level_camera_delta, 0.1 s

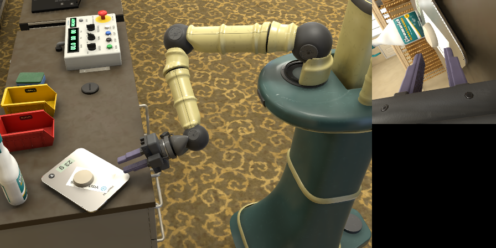R -182 919 868, -93 32 -17, 33 94 -3, 30. Camera 975, 0 66 75, 100 0 0

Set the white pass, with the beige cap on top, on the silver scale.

R522476503509489483500
